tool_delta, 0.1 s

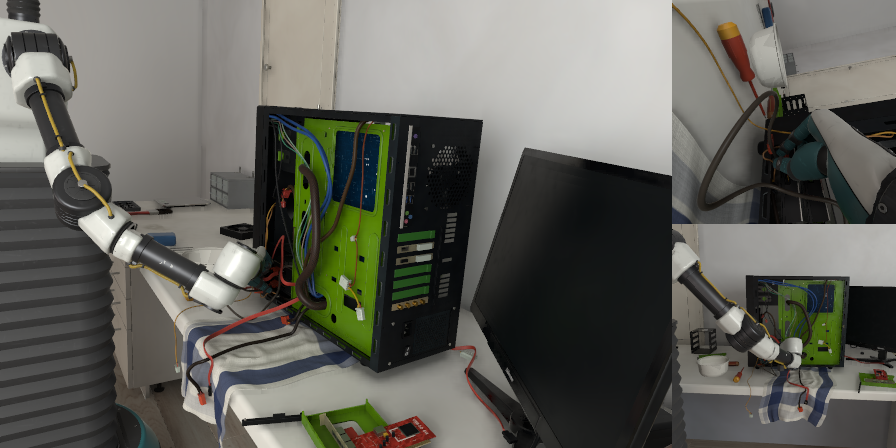R -137 399 1108, 47 69 55, -47 -33 82, 0, tips 14 39 125, 16 53 126, 6 45 62, -11 43 56, -22 42 51. Camera 1188, 1 21 98, 100 -6 0

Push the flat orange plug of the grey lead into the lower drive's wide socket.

R498500501501498500500t502514496i502488495m500499501r500500500l501500500
